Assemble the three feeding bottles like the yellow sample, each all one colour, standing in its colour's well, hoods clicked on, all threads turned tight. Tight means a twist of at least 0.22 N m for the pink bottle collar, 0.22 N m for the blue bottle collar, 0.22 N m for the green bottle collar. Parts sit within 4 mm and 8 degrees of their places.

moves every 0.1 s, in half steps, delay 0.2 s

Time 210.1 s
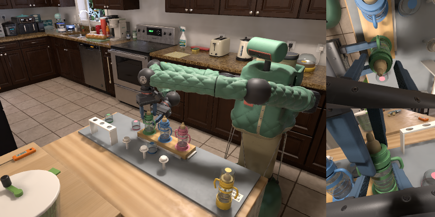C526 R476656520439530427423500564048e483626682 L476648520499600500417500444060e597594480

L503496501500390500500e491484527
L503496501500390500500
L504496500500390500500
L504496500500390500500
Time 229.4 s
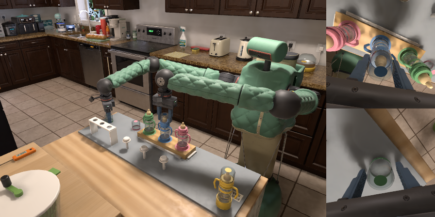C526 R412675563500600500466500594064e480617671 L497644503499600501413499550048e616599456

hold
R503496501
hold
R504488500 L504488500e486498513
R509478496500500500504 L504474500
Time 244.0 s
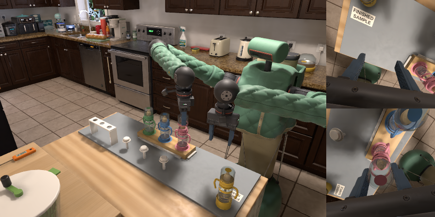C526 R518637485500600500499500600046e491576609 L552636444500600500413499550065e676602426

R503502501
hold
hold
R501496502500500500490
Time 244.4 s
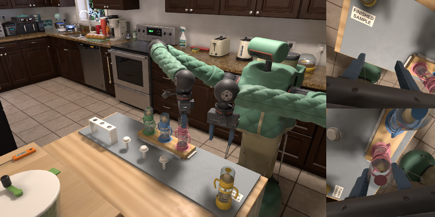C526 R518639485500600500499500600047e490577609 L552636444500600500413499550065e676602426

hold
hold
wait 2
R503502501
R504506503
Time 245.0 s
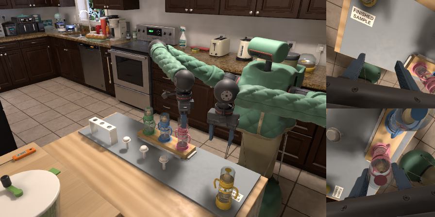C526 R518639485500600500499500600047e490577609 L552636444500600500413499550065e676602426

R504506503
R504502503
R503500501
R503500501
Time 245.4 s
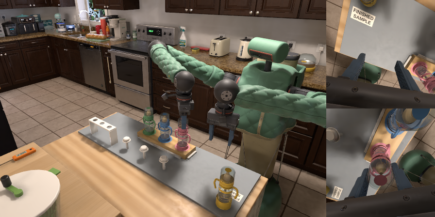C526 R518641485500600500499500600047e490578609 L552636444500600500413499550065e676602426

R503502501
R503504501
hold
hold
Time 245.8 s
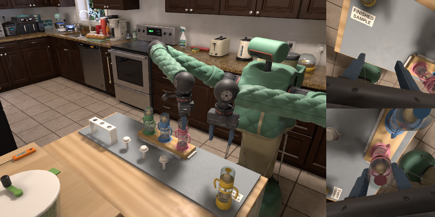C526 R518642485500600500499500600047e490578609 L552636444500600500413499550065e676602426

hold
R503502501
R503510501
R503512501
R503510501
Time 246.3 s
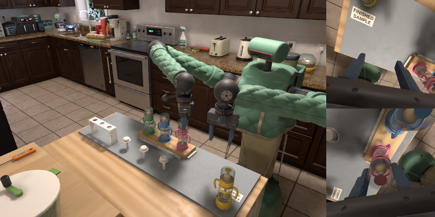C526 R518643485500600500499500600047e490578609 L552636444500600500413499550065e676602426

R503514501
R503518501
hold
hold
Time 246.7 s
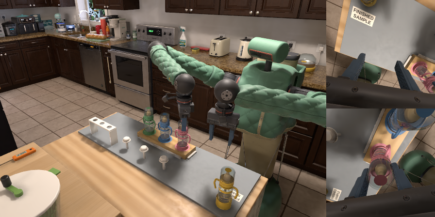C526 R519644485500600500499500600047e489579608 L552636444499600500413499550065e676602426

R503510501
R503502501
R503496501e501500488
R503490501
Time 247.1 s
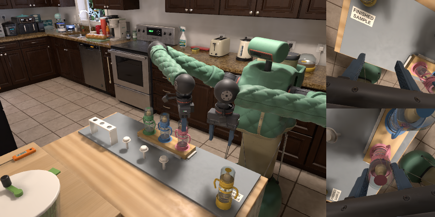C526 R518644485500600500499500600047e489579608 L552636444500600500413499550065e676602426

R504486503
R504484503
hold
hold
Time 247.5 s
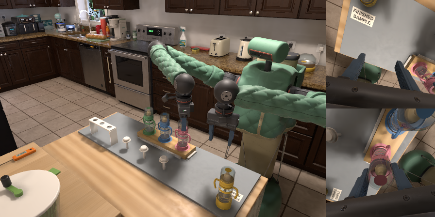C526 R518643485500600500499500600047e490578609 L552636444500600500413499550065e676602426

hold
R502502499
R501506497
R502508499
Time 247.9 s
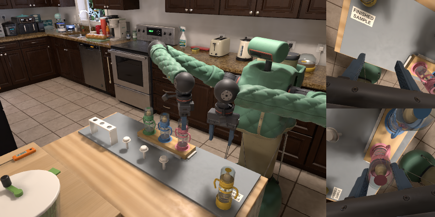C526 R518642485500600500499500600047e490578609 L552636444500600500413499550065e676602426

R503506501500500500515
hold
hold
hold
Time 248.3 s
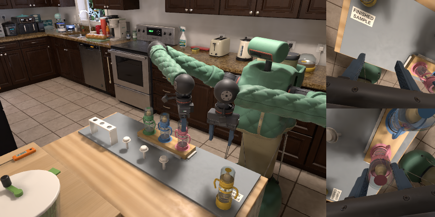C526 R518644485500600500499500600047e489579608 L552636444500600500413499550065e676602426

R502496499
R502482499
R503464501
R499440507
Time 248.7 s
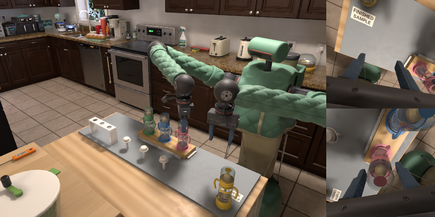C526 R518644485500600500499500600062e489579608 L552636444500600500413499550065e676602426

R491420513e512480506
R476416529e510480520
R462424545500500500513
R445444560
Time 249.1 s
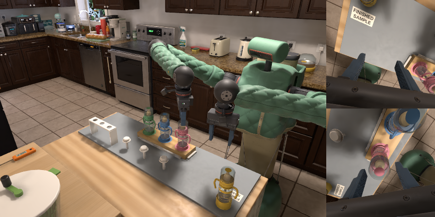C526 R517633486500600500500500600062e491575610 L552636444500600500413499550065e676602426

R434464570e485516556
R425478578e483522566
R425484580e485526565
R429488579e485530561
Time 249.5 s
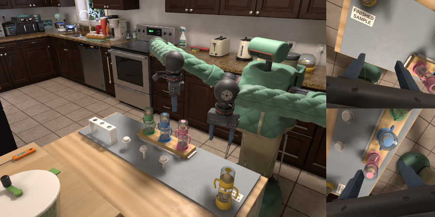C526 R506621498501600500499500600075e490575623 L552636444499600500413499550065e676602426

R434488574e487530555
R443490565501500502500e490526545
R453492554
R470494534
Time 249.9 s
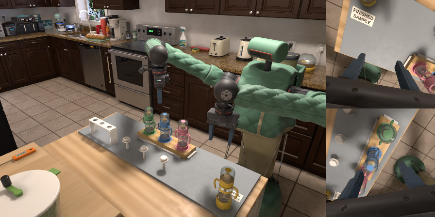C526 R490619514501600500499500600075e487580640 L552636444500600500413499550065e676602426

R485494519
R495496507
hold
hold
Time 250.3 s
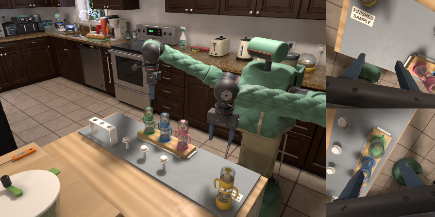C526 R482618523500600500499500600075e486584648 L552636444500600500413499550065e676602426

hold
hold
hold
hold
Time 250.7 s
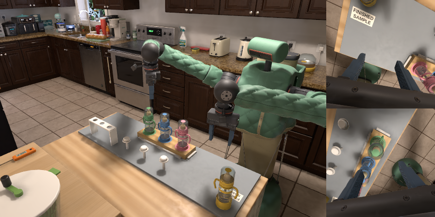C526 R481618523500600500499500600075e486584648 L552636444500600500413499550065e676602426

hold
hold
hold
hold
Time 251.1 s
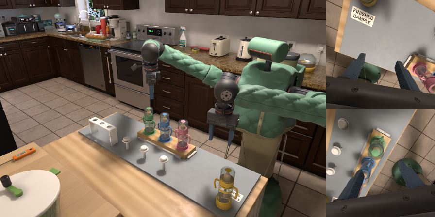C526 R481618523500600500499500600075e486584648 L552636444500600500413499550065e676602426

done
